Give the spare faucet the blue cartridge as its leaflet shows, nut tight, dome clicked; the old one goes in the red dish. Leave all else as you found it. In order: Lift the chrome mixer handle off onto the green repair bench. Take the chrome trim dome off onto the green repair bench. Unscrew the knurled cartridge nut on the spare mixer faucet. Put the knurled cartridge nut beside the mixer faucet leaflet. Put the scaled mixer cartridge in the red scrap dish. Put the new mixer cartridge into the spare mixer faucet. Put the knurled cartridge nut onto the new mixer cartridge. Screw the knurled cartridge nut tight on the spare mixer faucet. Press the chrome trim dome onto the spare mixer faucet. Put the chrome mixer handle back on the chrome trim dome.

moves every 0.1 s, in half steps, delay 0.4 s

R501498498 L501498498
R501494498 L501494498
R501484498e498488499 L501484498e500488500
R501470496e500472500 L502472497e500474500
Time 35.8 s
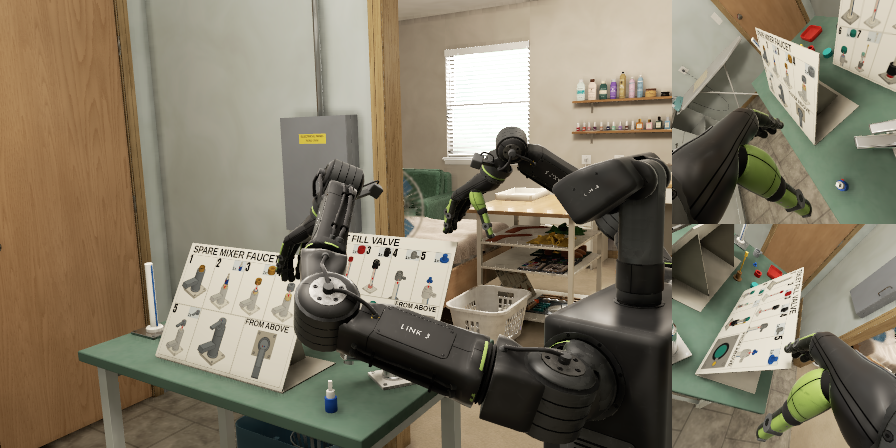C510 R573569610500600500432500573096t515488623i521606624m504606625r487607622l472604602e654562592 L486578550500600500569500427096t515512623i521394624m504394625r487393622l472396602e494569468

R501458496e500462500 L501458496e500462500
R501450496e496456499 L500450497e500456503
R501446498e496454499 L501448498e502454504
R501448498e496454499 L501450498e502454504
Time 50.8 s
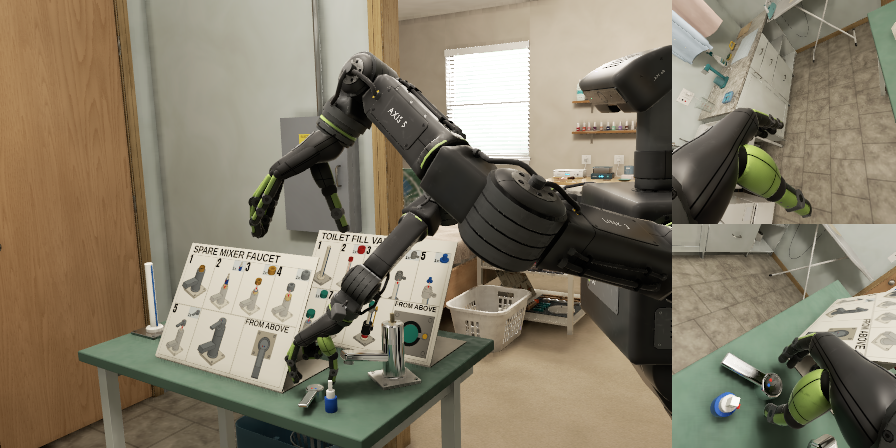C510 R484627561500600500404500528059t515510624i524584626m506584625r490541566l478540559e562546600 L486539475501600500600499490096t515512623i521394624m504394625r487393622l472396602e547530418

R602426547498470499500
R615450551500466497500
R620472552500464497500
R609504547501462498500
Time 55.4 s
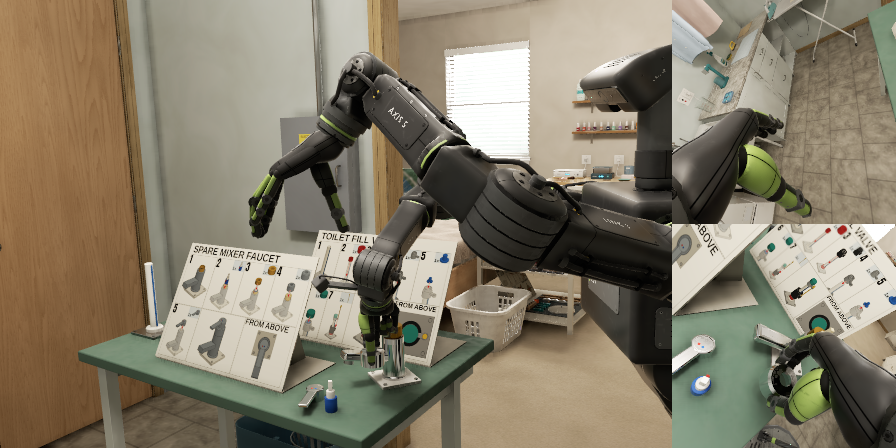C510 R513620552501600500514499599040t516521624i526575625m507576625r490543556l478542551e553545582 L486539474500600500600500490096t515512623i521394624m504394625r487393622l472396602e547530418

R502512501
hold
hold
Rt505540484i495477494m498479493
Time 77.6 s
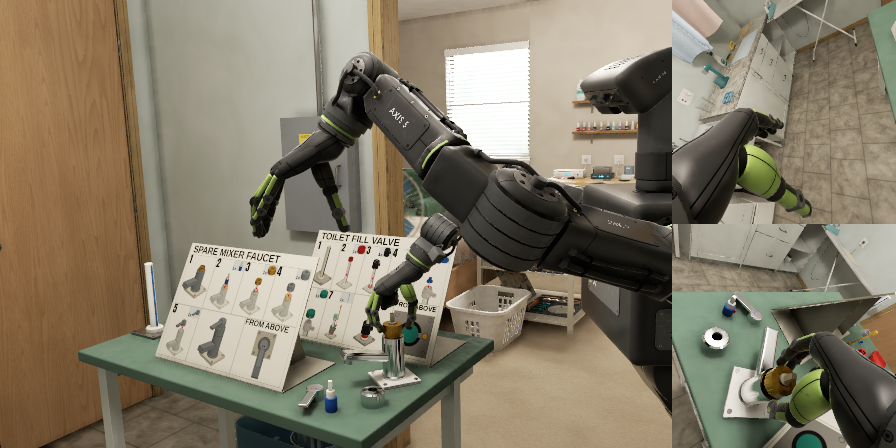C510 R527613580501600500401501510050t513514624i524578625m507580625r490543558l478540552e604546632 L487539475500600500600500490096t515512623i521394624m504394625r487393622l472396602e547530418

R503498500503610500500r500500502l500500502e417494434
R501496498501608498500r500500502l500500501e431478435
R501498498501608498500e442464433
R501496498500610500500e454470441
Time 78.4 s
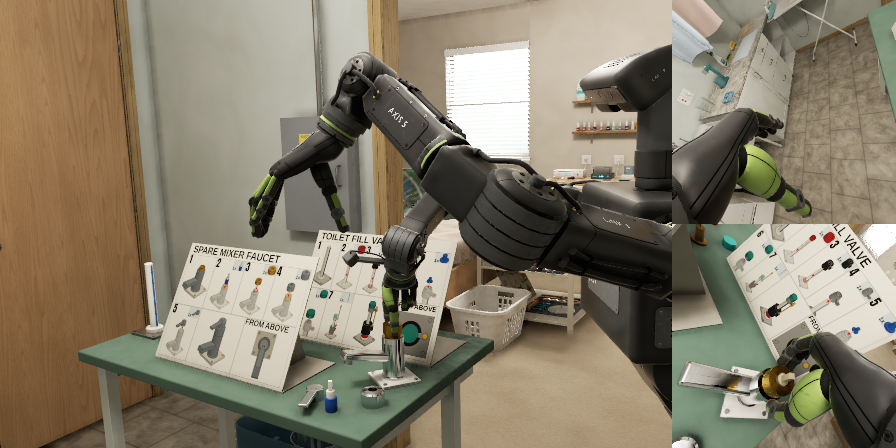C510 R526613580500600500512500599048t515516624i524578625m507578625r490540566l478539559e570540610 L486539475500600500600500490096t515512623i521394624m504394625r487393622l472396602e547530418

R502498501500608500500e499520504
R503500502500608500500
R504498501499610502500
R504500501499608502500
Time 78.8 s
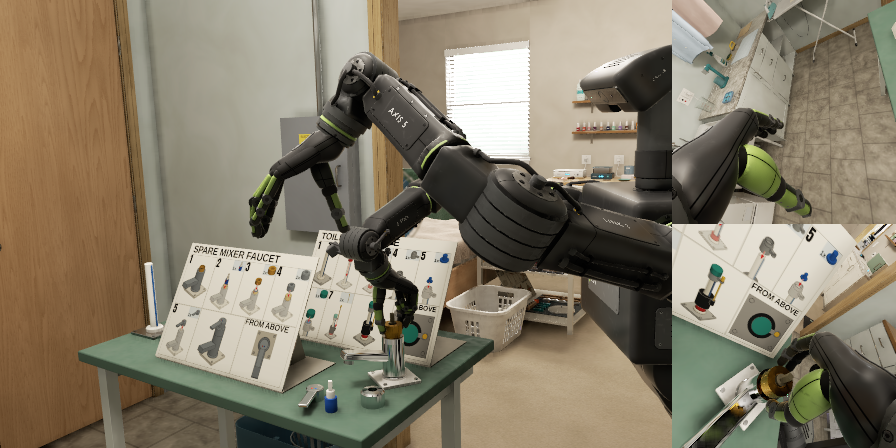C510 R526612580500600500580500559048t515516624i524578625m507578625r490540566l478539560e565540603 L486539474500600500600500490096t515512623i521394624m504394625r487393622l472396602e547530418

R503498500499608502500
R503498500500596500500
R503496500500554500500
R503496500499518502500
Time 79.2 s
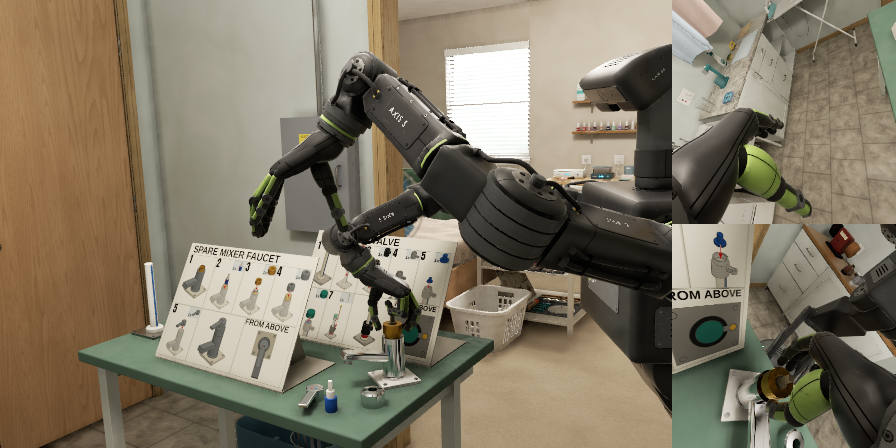C510 R526612580500600500598500482048t515516624i524578625m507578625r490540566l478539560e567544607 L486539475500600500600500490096t515512623i521394624m504394625r487393622l472396602e547530418

hold
hold
R502498497500498500500t500508500i500492500m500492500
Rt500512500i500488500m500488500
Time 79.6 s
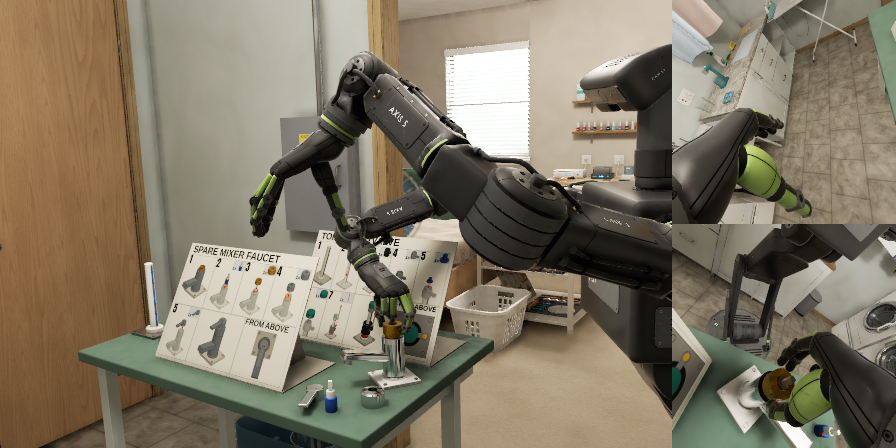C510 R527612580501600500569500427048t515516624i524578625m507578625r490540566l478539560e576546616 L487539475500600500600500490096t515512623i521394624m504394625r487393622l472396602e547530418

R503498500500498500500t500511500i500488500m500488500
Rt500504499i499501500m500500499r500500499
R503500500500498500500t502524493i498493497m499493495r500500498l501501498
R503500500500496500500t505541483i497484494m499484491r500500497
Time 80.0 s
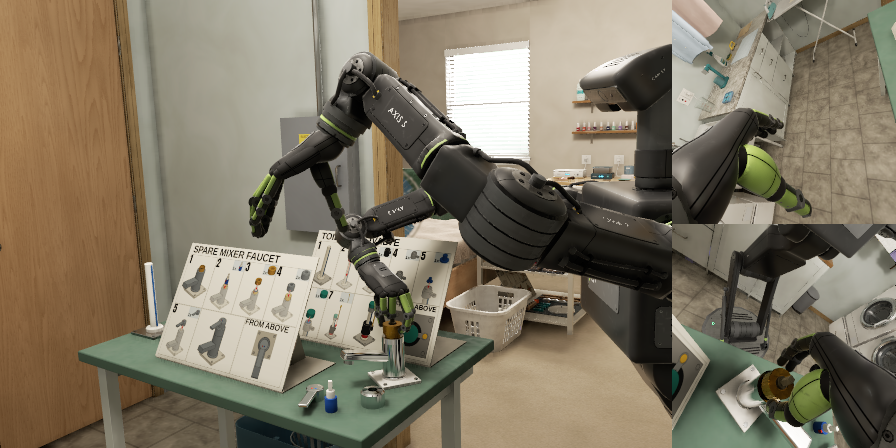C510 R526612580500600500568500427044t515517624i524576625m507576625r490540566l478539560e576546616 L486539475501600500600500490096t515512623i521394624m504394625r487393622l472396602e547530418

R504498498500492500500t506547478i498478493m499479491r500500497l501501497
R505498496500482500500t505545479r500500497
R505498496500446500500t505546478i497475491m499476490r500500497l500500498
R505498496501410498500r500500497l500500498
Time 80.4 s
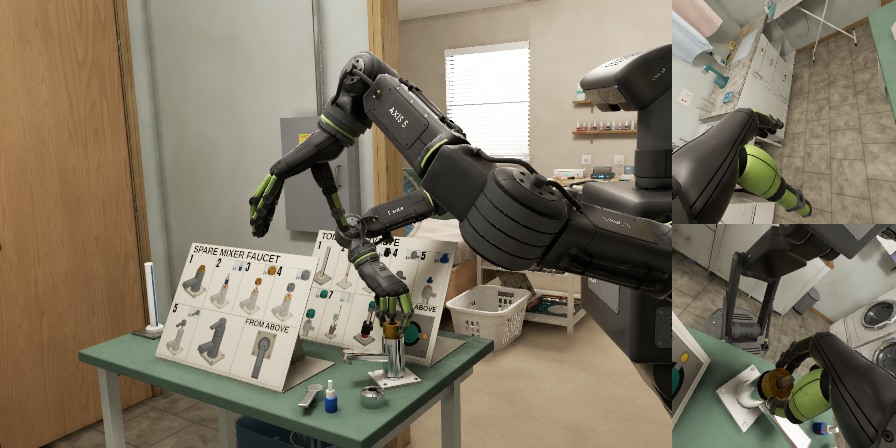C510 R526612580500600500569500427035t515521624i523571625m506571625r490540565l478539559e576546616 L486539475500600500600500490096t515512623i521394624m504394625r487393622l472396602e547530418

R505500496501394498500t506547477r500500497l500500498
R503500495500392500500t505546478i498477492m502479491l500501498
R503500495500390500500t504545479i498478493m502481492r500501497l500501498e473480462
R505500496501390498500t502543480l500501498e481462465
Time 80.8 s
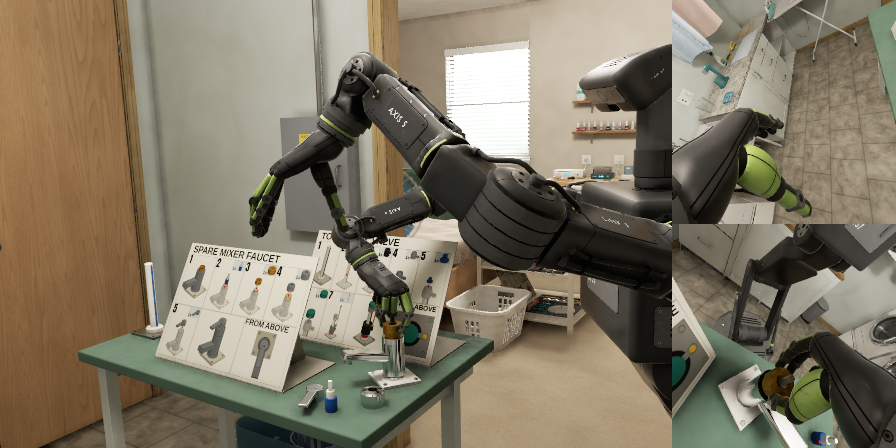C510 R526612581499600500586500449031t515523624i524570625m504569624r490540561l479540556e570546611 L486539475500600500600500490096t515512623i521394624m504394625r487393622l472396602e547530418

R504500498501390498500t502542482i496479494m500482493l500501498
R504500498501390498500t502541483i497480494r500501499
R504500498500390500500t501539484m501483493e509474504
R504500498500390500500t501538485i497480494r499501499
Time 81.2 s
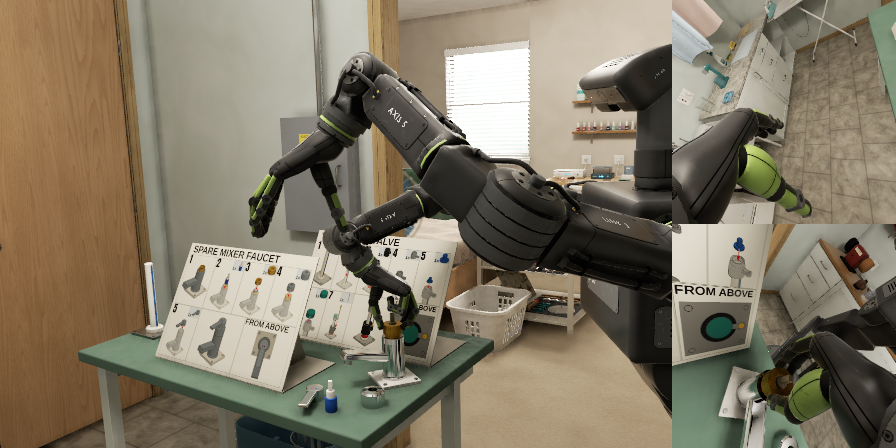C510 R526612580499600500597501526031t516523624i525569625m505569624r490541558l478541553e565541604 L486539475500600500600500490096t515512623i521394624m504394625r487393622l472396602e547530418

R504500498500388500500t501537485i496481494m500483493r499501499
R502500497500390500500t501536486m499483494
R503500495500392500500
R505500496500390500500t502537485m500482493
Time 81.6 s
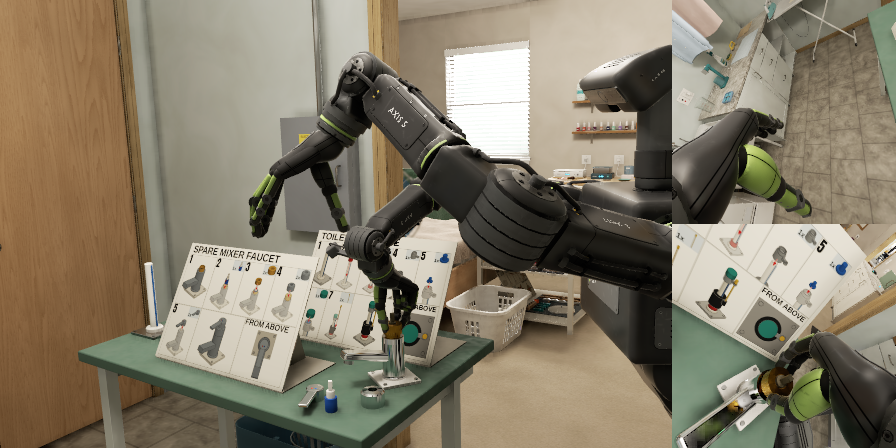C510 R526612580500600500557500582032t516523624i525570625m506569625r490542557l478542551e566537604 L486539475501600500600499490096t515512623i521394624m504394625r487393622l472396602e547530418

R506500495498388499500t503538485i498479494e572520568
R506500495498388499500e585544574
R505500496500390500500t503539484i497479493m500480492
R505500496499392502500
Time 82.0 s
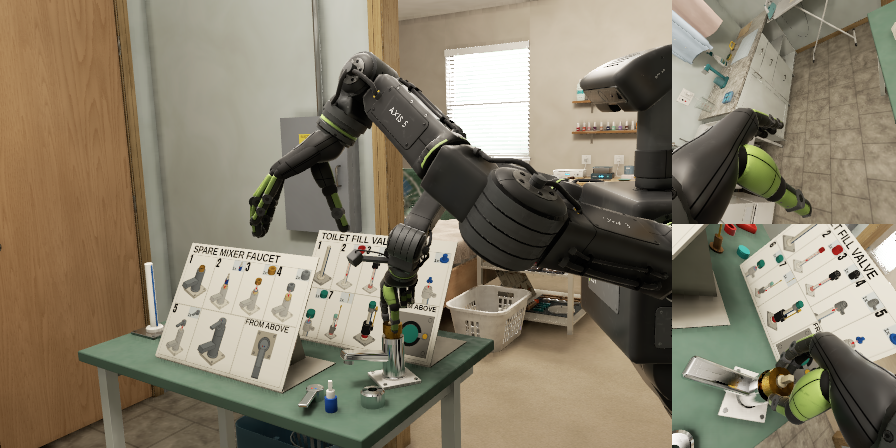C510 R526612581500600500481500598032t515524624i524570625m505570625r490543556l478542551e574533611 L486539475501600500600500490096t515512623i521394624m504394625r487393622l472396602e547530418

R505500496499398502500t504538484
R505502496500406500500
R505500496500430500500
R503500495497466500500
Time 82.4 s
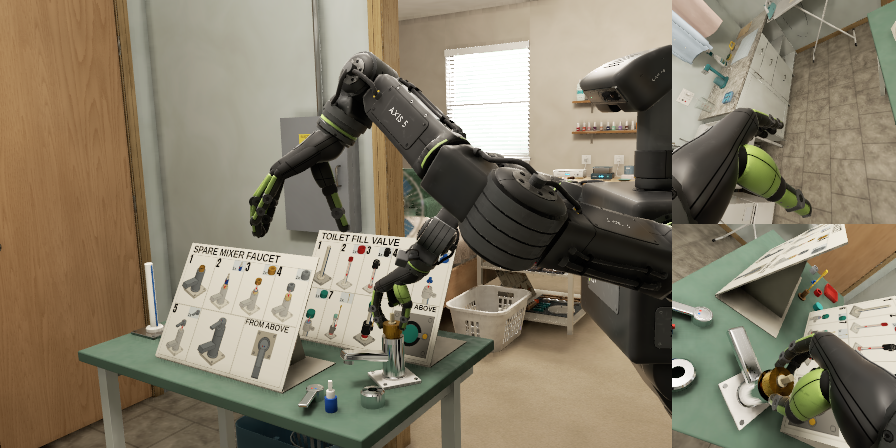C510 R526612581500600500416500554032t514524624i525570625m506570625r490543556l478542551e591539626 L487539475500600500600500490096t515512623i521394624m504394625r487393622l472396602e547530418

R503500495498490499500
hold
hold
R505500496500500500500t503521494i498489497m501489496
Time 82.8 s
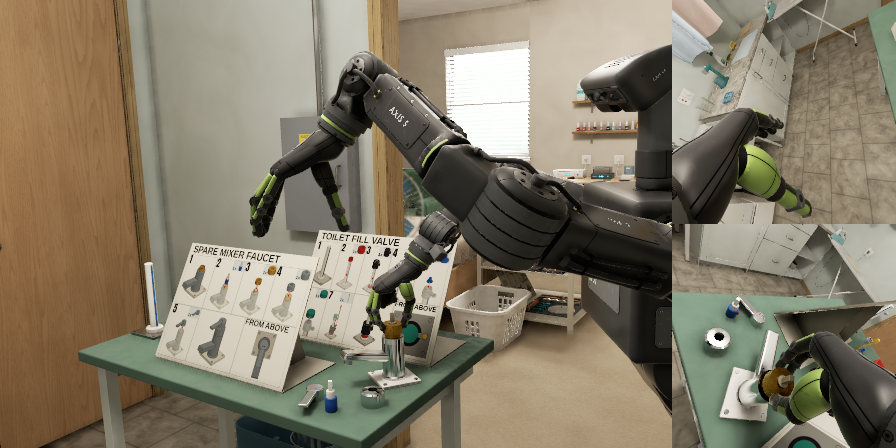C510 R526612581500600501400500492032t513524624i524570625m505571625r490543556l478542551e606543632 L487539475500600500600500490096t515512623i521394624m504394625r487393622l472396602e547530418

Rt501500500i500500501m500499500
R503500495500504500500t500498500i500502500m500502500
R503500495501512498500t500496500i500504500m500504500e490508498
R504500498501544498500t501491500i500509500m500508500r500499502l500499501e473522493
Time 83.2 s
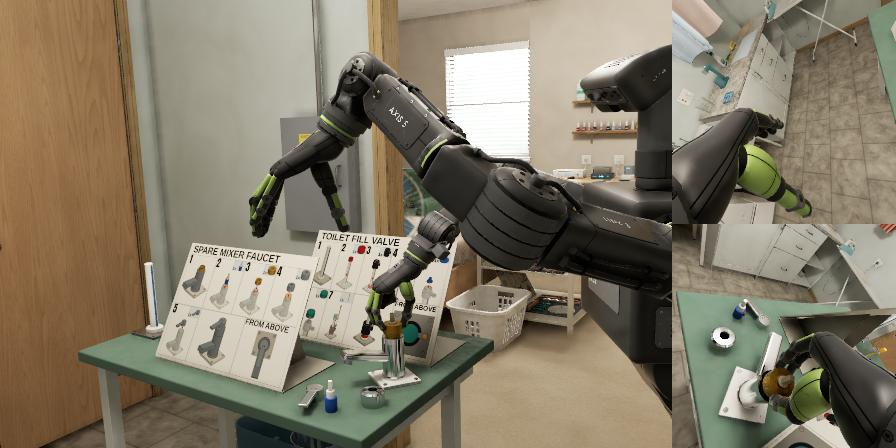C510 R526612581500600500401500489032t512524624i524570625m505571625r490543556l478542551e607544633 L486539475501600500600500490096t515512623i521394624m504394625r487393622l472396602e547530418

R503500500500578500500t502492500i500509500m501508500r501497503l501498505e448520483
R500496497500600500500t502496500i500505500m501505500r500498506l500499503
R500496497500606500500t501500500i500499500m501499500r500499504l501498503
R500496497500610500500t501502500r500500503l501498503
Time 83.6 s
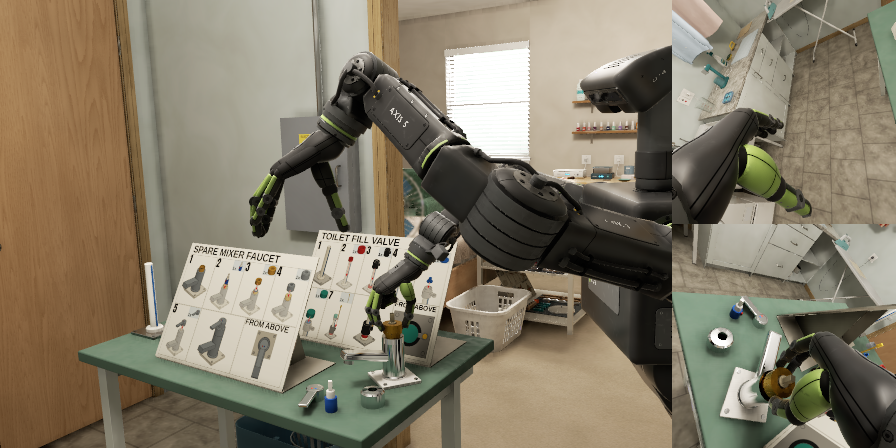C510 R527612580500600500400500496039t512520624i524574625m505575625r490543556l478542551e607544633 L487539475500600500600500490096t515512623i521394624m504394625r487393622l472396602e547530418

R500498497502612501500r500500502e399488435
R501496498503610500500m500499500r500500502l500500502
R502496497501608498500r500500502e423474429
R504498498501608498500r500500502l500500501e438462432
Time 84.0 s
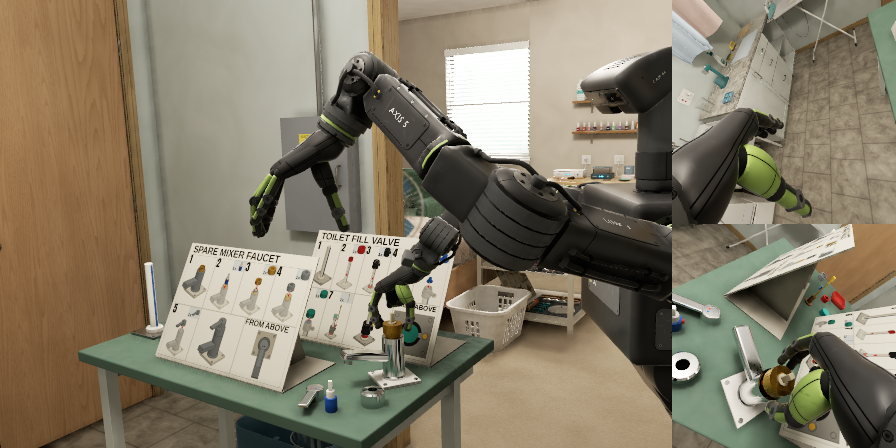C510 R527612580500600499430501572049t514515624i524579626m506579625r490540562l479539556e588546625 L486539475500600500600500490096t515512623i521394624m504394625r487393622l472396602e547530418

R502494501503610500500r500500502l500500502e450460436
R502496501500612500500e461482448
R500496500500610500500
R502498501500608500500e479516478
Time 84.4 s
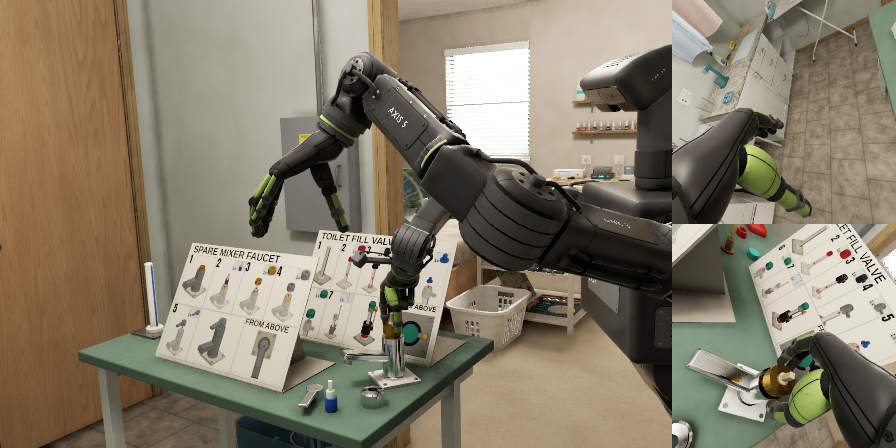C510 R526612580500600499493501600048t515516624i524578626m506578625r490540564l478539558e575543614 L486540475500600500600500490096t515512623i521394624m504394625r487393622l472396602e547530418

R502498501500608500500e487504484
R502498501500608500500
R503498500499606502500
R504498501499608502500
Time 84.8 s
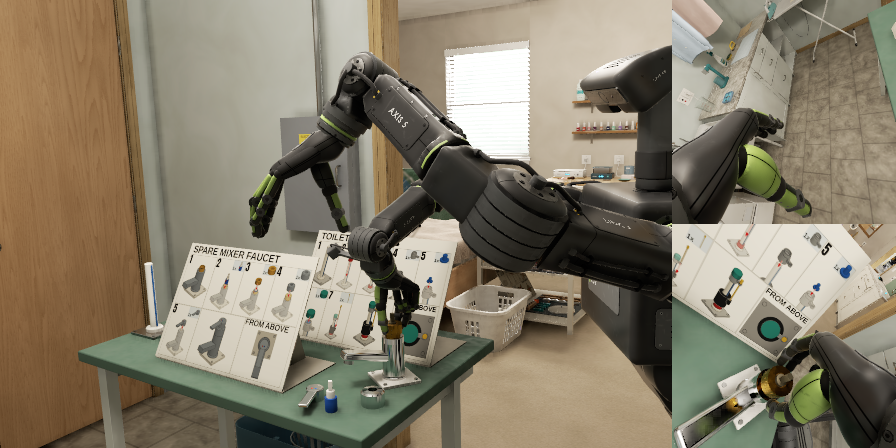C510 R527612580500600500569500573048t515516624i524578626m506578625r490540566l478539560e566539604 L486539474500600500600500490096t515512623i521394624m504394625r487393622l472396602e547530418

R503498502500608500500e524510532
R502498501500608500500
R503496500499604502500
R503496500499572502500
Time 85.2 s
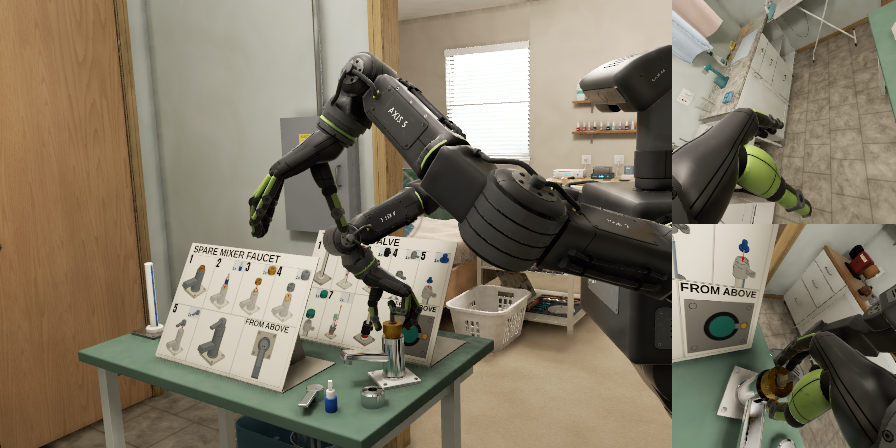C510 R526612580500600500600500501048t515516624i524578626m506578625r490540566l478539560e565542604 L486539475500600500600500490096t515512623i521394624m504394625r487393622l472396602e547530418

hold
R504498498499504502500
R502500497
R501498498500500500500t500503501i500496500m500496500
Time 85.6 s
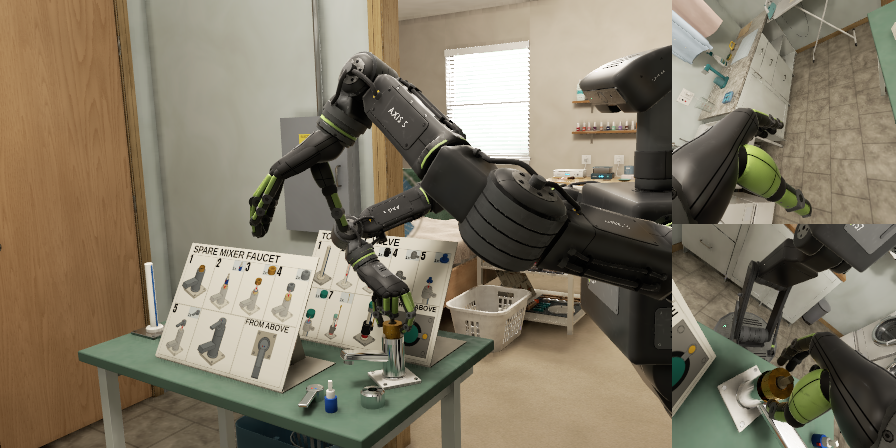C510 R526612580500600500572500431048t515516624i524578626m506578625r490540566l478539560e573543613 L486539475500600500600500490096t515512623i521394624m504394625r487393622l472396602e547530418

R503498500t500511501i500488500m500488500
R504498498500498500500t500511500i500488500m500488500
Rt500503500i499499500m500499500
Rt502519495i498495498m500495497r500501499l501501498
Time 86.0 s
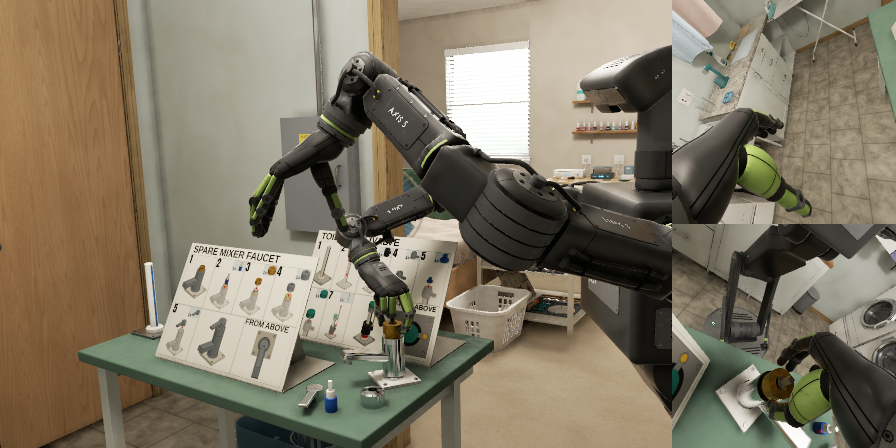C510 R526612580500600500568500427046t515516624i524577626m506577625r490540566l478539560e575544615 L486539475501600500600500490096t515512623i521394624m504394625r487393622l472396602e547530418

R503498500500498500500t504538486i498485495m499486493r500500497
Rt506549477i498477492m499478490l501501497
R505496496500494500500t506546478r500500497
R505496496500486500500t506548476i496474491m500475489r500500497l500500498
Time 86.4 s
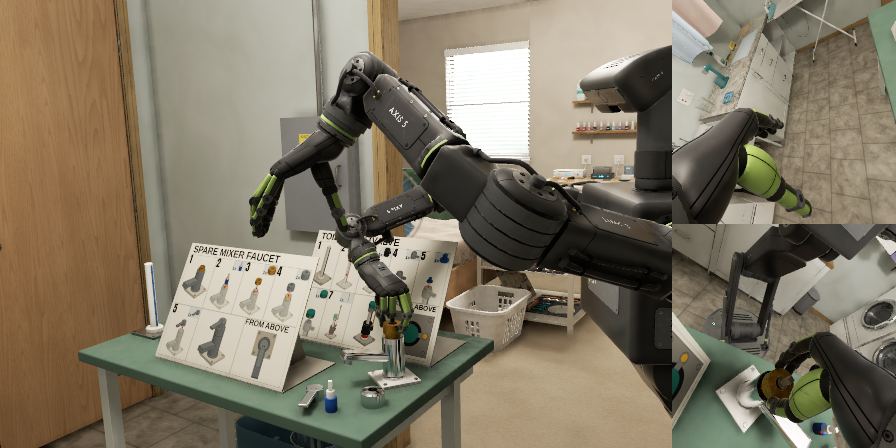C510 R526612580500600500568500427035t515521625i523571626m506571625r490540566l478539559e575544615 L486539475500600500600500490096t515512623i521394624m504394625r487393622l472396602e547530418

R505496496500454500500r500500497l500500498
R507496497501418498500t506546477r500500497l500500498
R505496496501396498500t506544480i496477493m497477491r500500497l500501498
R502496497500390500500t505541483i497480494m497480492l500501498
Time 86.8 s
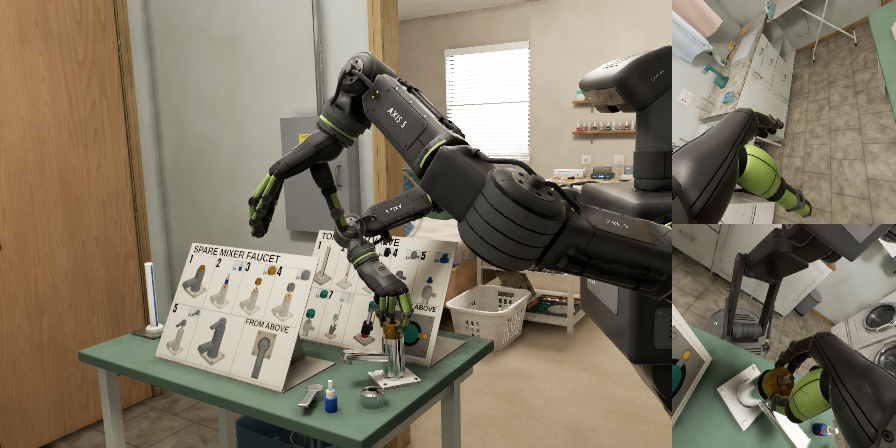C510 R526612580500600500571500429032t515524624i525570625m506570625r490540562l479540556e575544615 L486539475501600500600499490096t515512623i521394624m504394625r487393622l472396602e547530418

R502496497500390500500t504538485i498482494m498482493r500501498l500501498
R504496498501390498500t502535487i498483495m499484494l500501498
R504496498501390498500t502534488i498484495r500501499
R504496498500390500500t501532489m499485495r499501499l500501499e499476492
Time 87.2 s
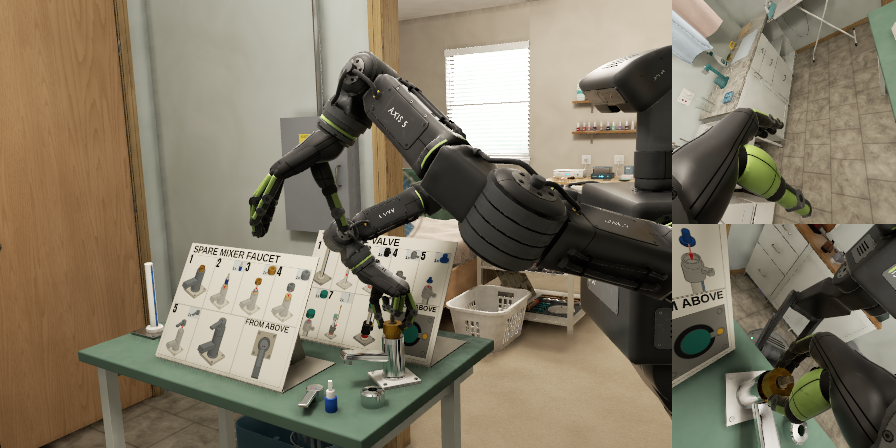C510 R526612580500600500600500492032t516522625i524569626m506570625r490540559l478541553e567543606 L486539475501600500600500490096t515512623i521394624m504394625r487393622l472396602e547530418

R504496498500390500500
R504496498500390500500t501533488i497483495m500484494r500501499
R502496497502392501500t502537486i497481494m500482493r500502499
R502496497502390501500t502540484i496479493m500481492e533478530
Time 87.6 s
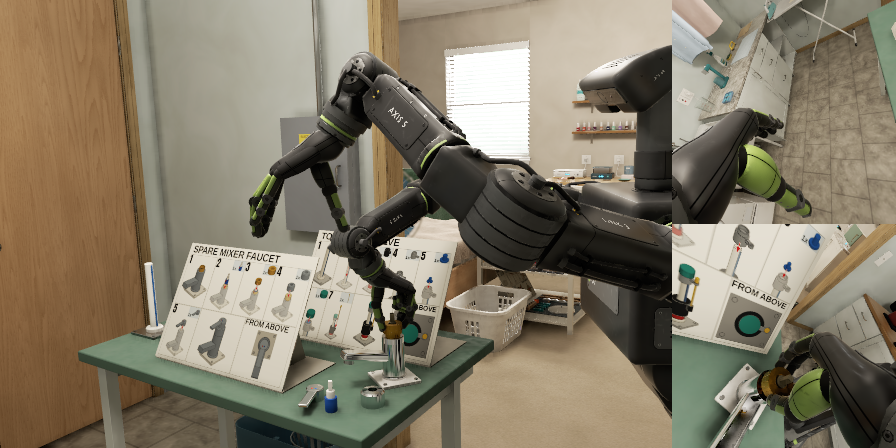C510 R526612580500600500581500559032t516523624i525570625m506570625r490541557l478542552e565541603 L486539475501600500600500490096t515512623i521394624m504394625r487393622l472396602e547530418

R503496495500390500500t502541483i496478493m500480492
R503496495500390500500
R503498495500390500500m500479491e567514564
R505498496500390500500e582532572
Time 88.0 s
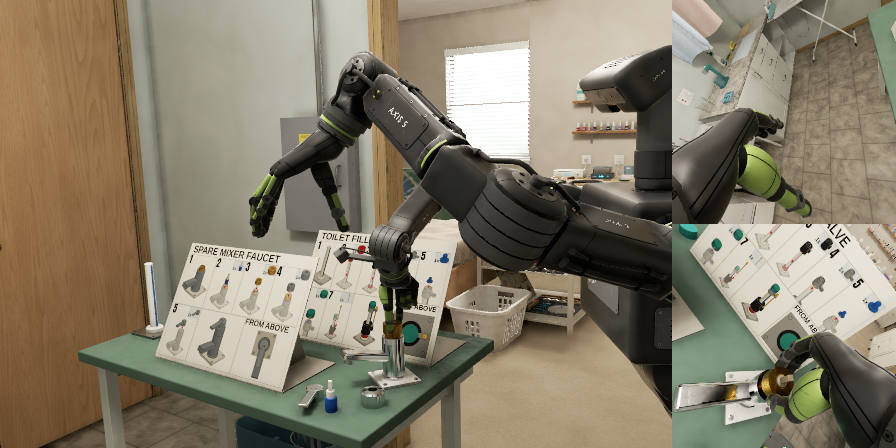C510 R526612580500600500515500599032t516523624i525570625m506570625r490543556l478542551e569536607 L486539475500600500600500490096t515512623i521394624m504394625r487393622l472396602e547530418

R505498496500390500500t504538484i497479493m499479491e595544574
R505498496500392500500
R505498496499398502500t505537486m500480492
R505498496499406502500
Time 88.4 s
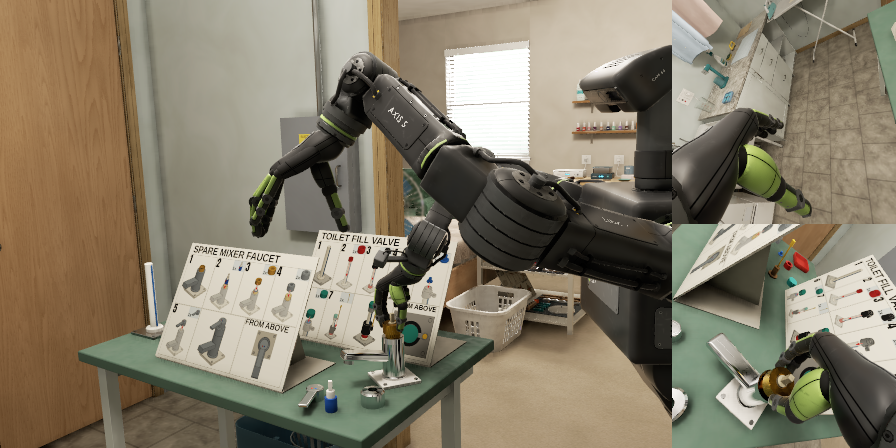C510 R526612580500600500439500579032t514524624i524570625m506571626r490543556l478542551e581534617 L486539475501600500600499490096t515512623i521394624m504394625r487393622l472396602e547530418

R505498496499424502500
R504496498499458502500t506536486i497480494
Ri497481494
R503498495t507535487
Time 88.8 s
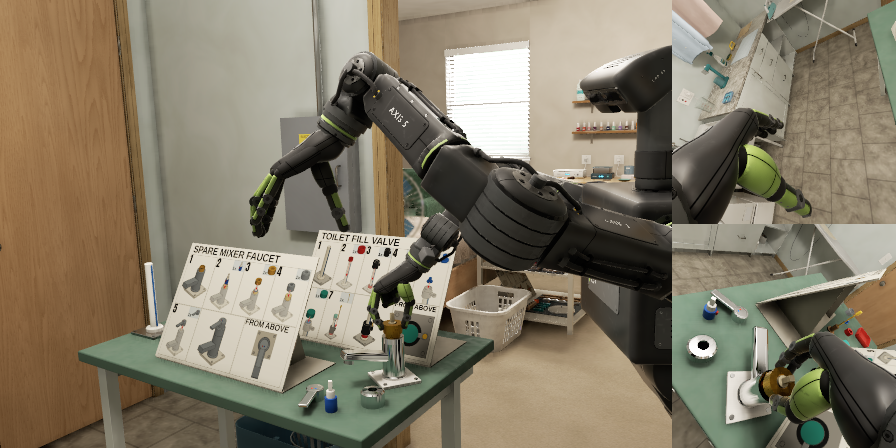C510 R526612580501600500401501515032t513524624i525570625m506571626r490543556l478542551e600542630 L487539475500600500600500490096t515512623i521394624m504394625r487393622l472396602e547530418

hold
hold
R503472495
R502446497t508535487m499481492
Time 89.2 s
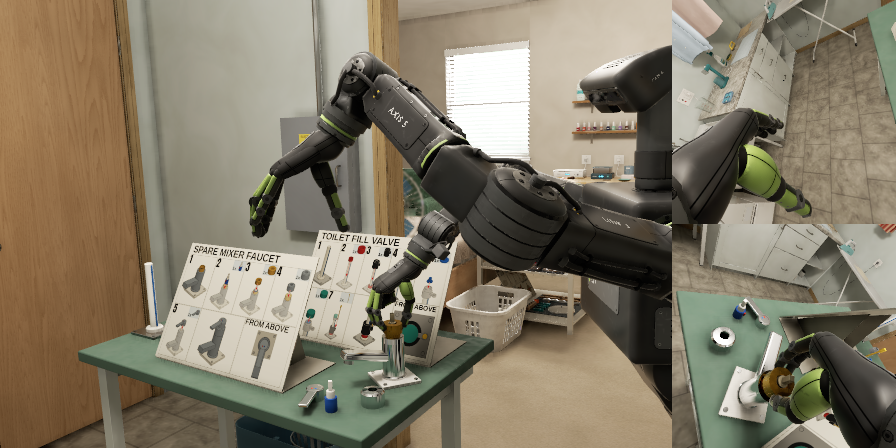C510 R526612580500600500401500488032t512524624i525569625m507571626r490543556l478542551e607544633 L486539475500600500600500490096t515512623i521394624m504394625r487393622l472396602e547530418

R495424507500512500500
R483422525500528500500
R456450560500550500500
R431490591500568500500t504537486
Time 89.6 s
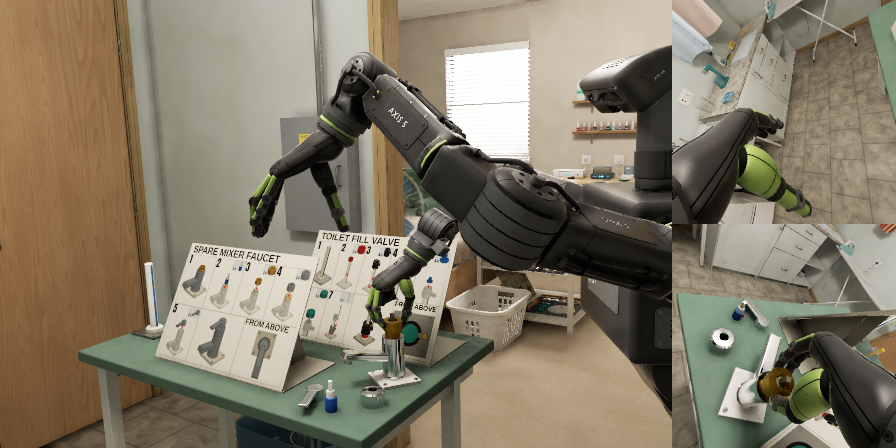C510 R526608580500600500401500488032t514523624i525569625m507571626r490543556l478542551e608544633 L486539475501600500600499490096t515512623i521394624m504394625r487393622l472396602e547530418

R422528604500572500500
R427556601501568498500
R440584585503560500500
R453606567503552502500
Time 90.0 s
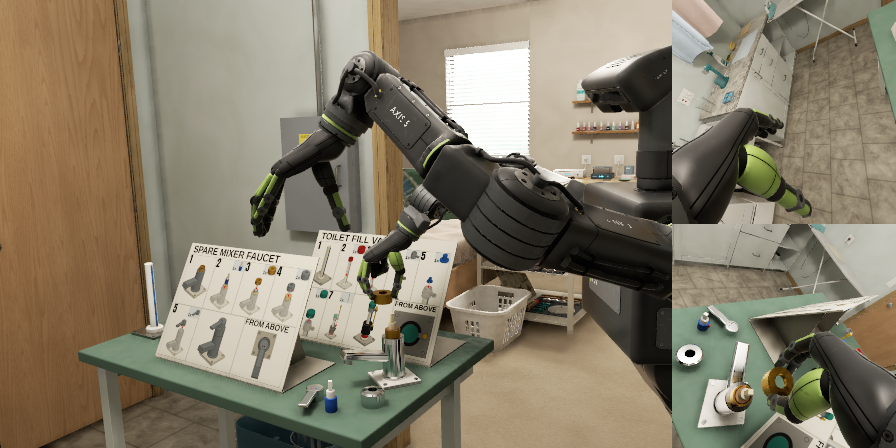C510 R520596589500600500401500516032t516523624i525569625m506570625r490543556l478542551e607540632 L487539475500600500600500490096t515512623i521394624m504394625r487393622l472396602e547530418

R469618544503540502500
R484618526502528501500
R496598509502516501500e456540476
R502572501e473528483
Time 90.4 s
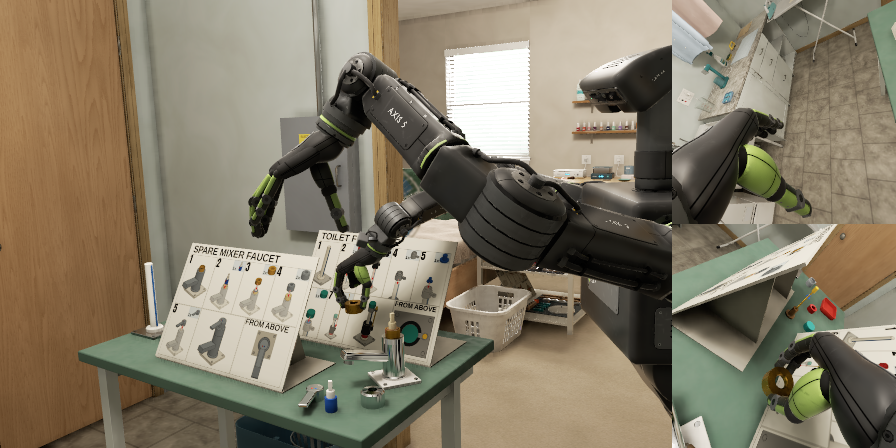C510 R505610610501600499420501560032t516523624i525569625m506570625r490543556l478542551e595541628 L486539475500600500600500490096t515512623i521394624m504394625r487393622l472396602e547530418

R502546497e484518489
R504530498
hold
hold
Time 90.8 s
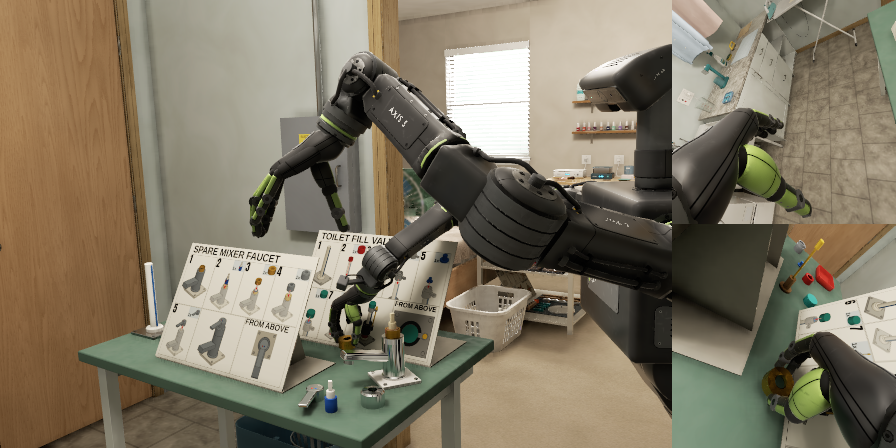C510 R501633615501600500432501573032t516523624i525569625m506570625r490543556l478542551e584550623 L486539475500600500600500490096t515512623i521394624m504394625r487393622l472396602e547530418

R503500500
Rt503537486i496480494
Rt502529491i497485496m500486495
Rt501510498i499495499m500495499
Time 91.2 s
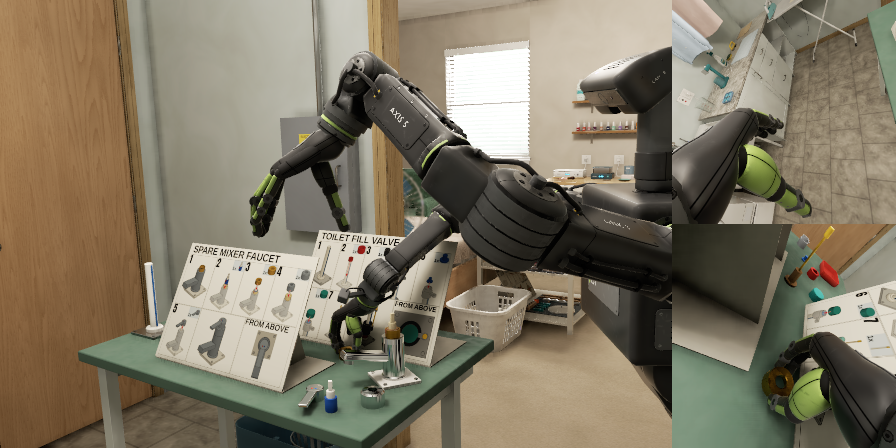C510 R501639615500600500432500573032t516523624i525570625m506570625r490543556l478542551e582553621 L487539475500600500600500490096t515512623i521394624m504394625r487393622l472396602e547530418

Rt500499500i500501500m500501500
Rt501497500i500503500m500503500
Rt500496500i500505500m500505500
Rt500493500i499507500m500508500r500498503l501498503
Rt499496500m500505500l500499503
Rt499499500i499501500m500501500r500498507l500499504
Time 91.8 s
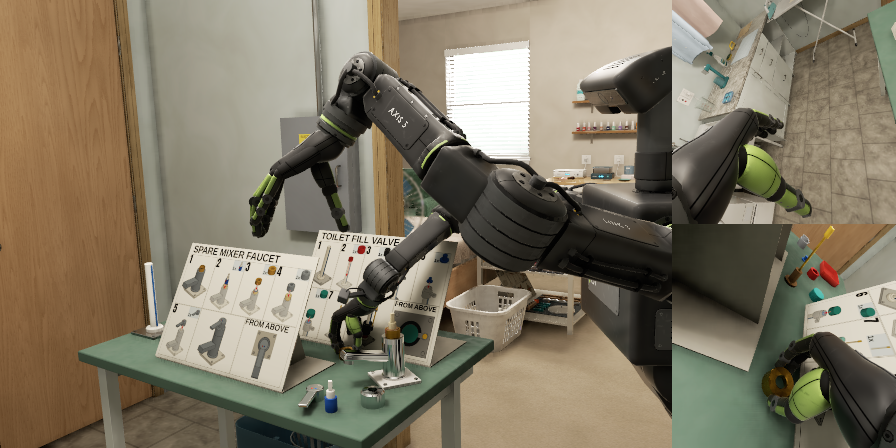C510 R501639615500600500432500573034t516521625i525571625m506571625r490543556l478542551e582553621 L486539475500600500600500490096t515512623i521394624m504394625r487393622l472396602e547530418

Rm500498500r500500504l500499502
Rt500502500r500500503l500500502
R501488498r500500502l501498503
R501458498r500500502
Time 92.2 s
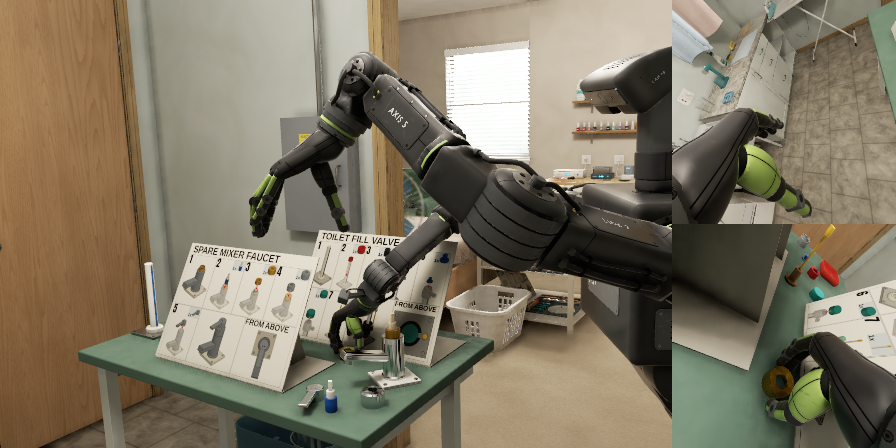C510 R501639615500600500432500573048t516515625i525578625m506578625r490541558l478541553e582553621 L486539475500600500600500490096t515512623i521394624m504394625r487393622l472396602e547530418

R502426497r500500502l501499503
R501406496r500500502
R502406497
R501406498r500499501
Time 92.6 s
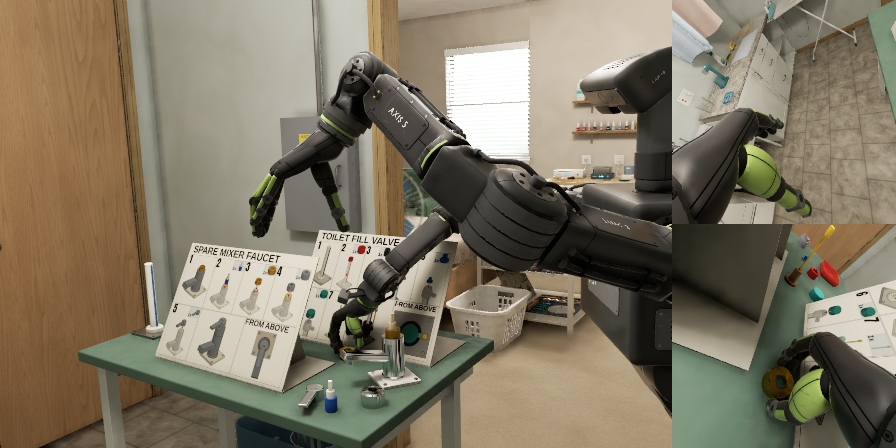C510 R501638615500600500432500573045t515517625i524577625m506576625r490541563l478540557e582553622 L486539475500600500600500490096t515512623i521394624m504394625r487393622l472396602e547530418

R501408498
R501408498e510464500
R501406498e508464499
R501408498e507468497
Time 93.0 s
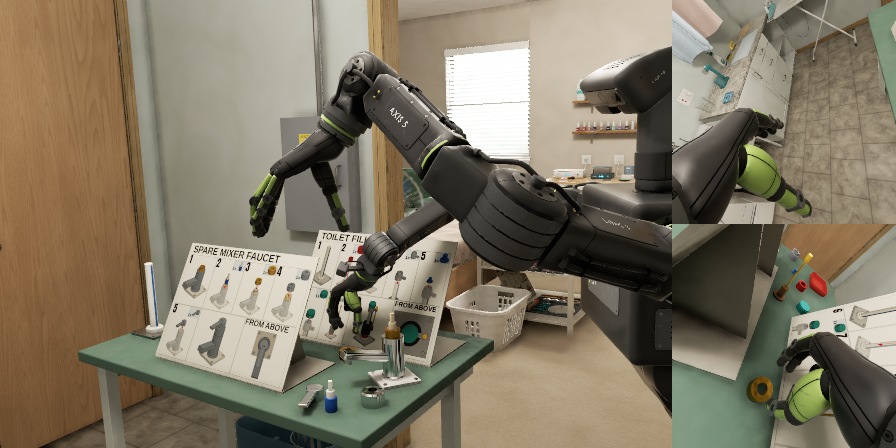C510 R501621615500600500432500573045t515517625i524577625m506576625r490541566l479539559e587546624 L487539475500600500600500490096t515512623i521394624m504394625r487393622l472396602e547530418

R502408497e508468496
R506408492500496500500
R515412479500488500500
R541436445500474500500
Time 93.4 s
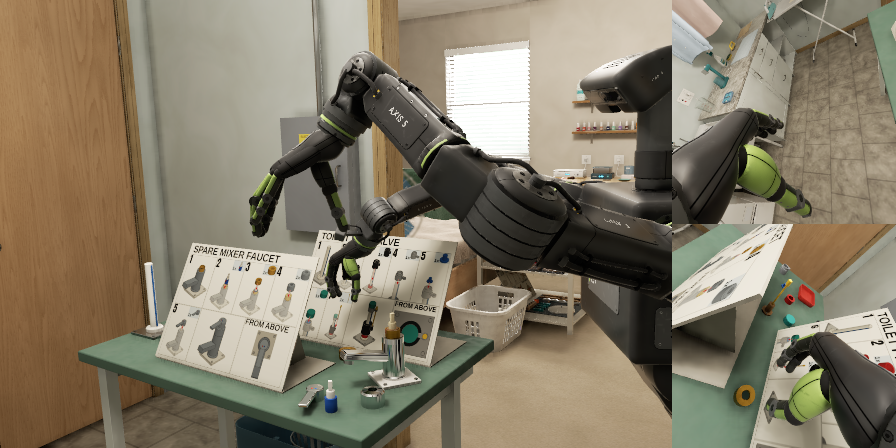C510 R501602615500600500432500573045t515517625i524577625m506576625r490540566l479539559e590538625 L486539475500600500600500490096t515512623i521394624m504394625r487393622l472396602e547530418

R567460410500464500500
R580482392500460500500
R581498391500458500500
R578524396498456499500
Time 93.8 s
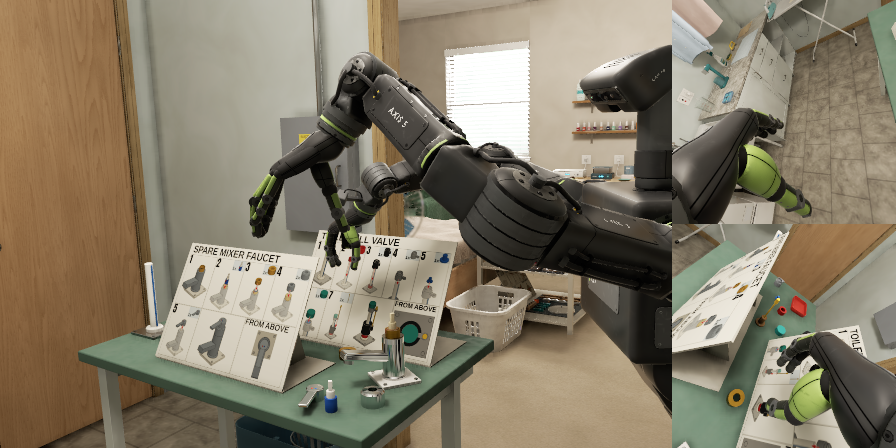C510 R502583613500600500429500570045t515517625i524577625m506576625r490540566l479539559e593532625 L486539475501600500600500490096t515512623i521394624m504394625r487393622l472396602e547530418

R566548409498460499500e514510508
R540580443498474499500
R516600477
R505596496
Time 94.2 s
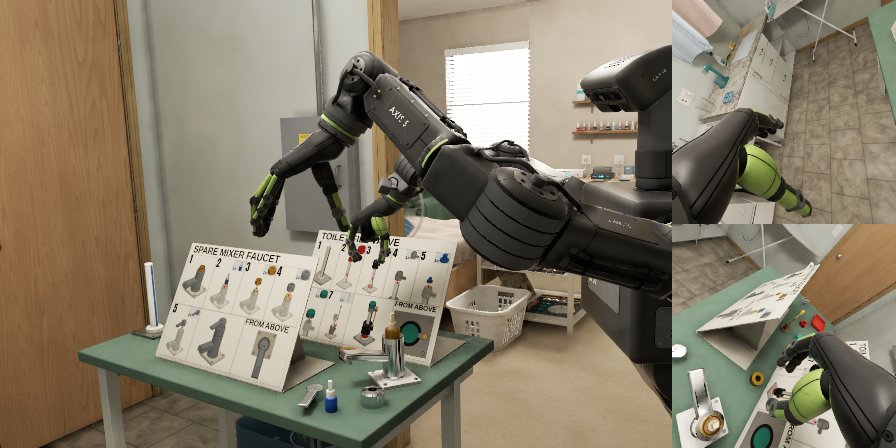C510 R518578592499600501412499547044t515517625i524577625m506576625r490540566l479539559e601533628 L487539475500600500600500490096t515512623i521394624m504394625r487393622l472396602e547530418

R503576500
R503562500500500500500
R504554498
R504532498
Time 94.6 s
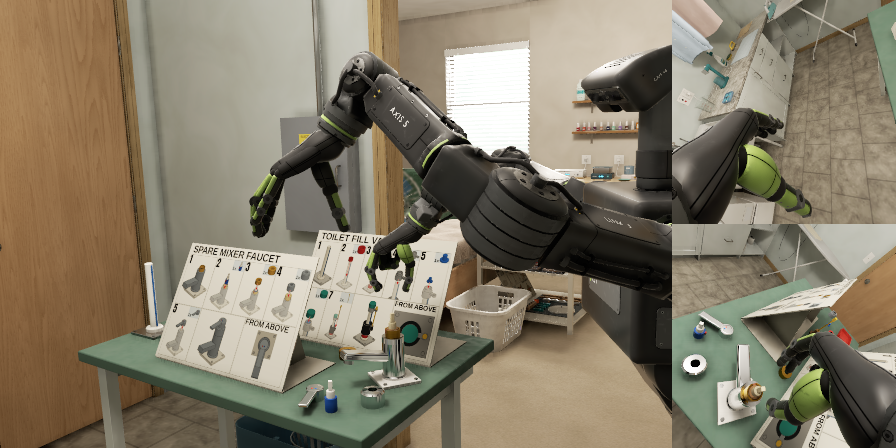C510 R526594580500600500404499529044t515517625i524577625m506576625r490540566l479539559e603537630 L487539475500600500600500490096t515512623i521394624m504394625r487393622l472396602e547530418

hold
R501498498
hold
hold
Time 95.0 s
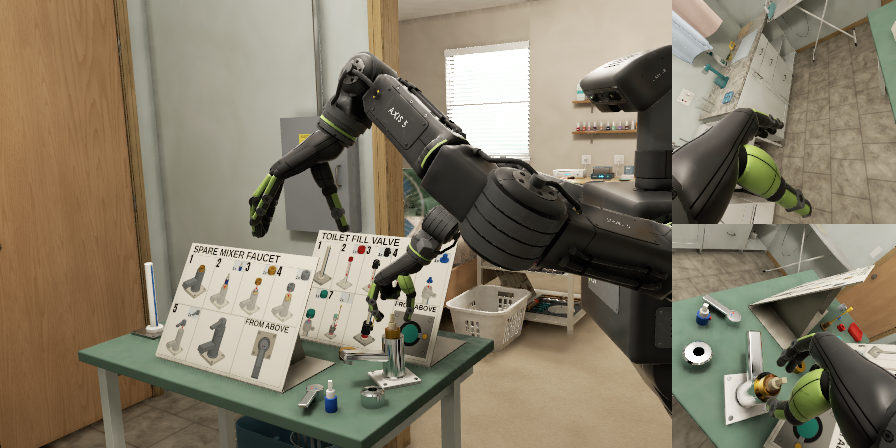C510 R527610580500600500404500529044t515517625i524577625m506576625r490540566l479539559e600543630 L486539475500600500600500490096t515512623i521394624m504394625r487393622l472396602e547530418

hold
hold
R501496498
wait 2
R501498498
hold
Rt500505500i500495500m500495500
R502498501
Rt500505500i500495500m500495500
Rt500505500i500495500m500496500
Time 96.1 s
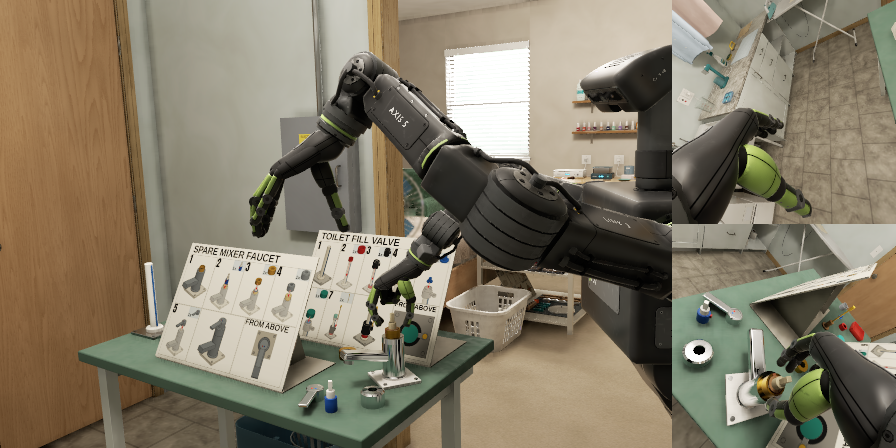C510 R526610580500600500404500529044t515517625i524577625m506576625r490540566l479539559e600543630 L486539475500600500600500490096t515512623i521394624m504394625r487393622l472396602e547530418

R503498500t500510498i499494499m500495499r500500499l500500499
Rt500502500i500498500m500498500r500501500l500501500
Rl500500501
Rt500502500i500496500m500496500l500500501
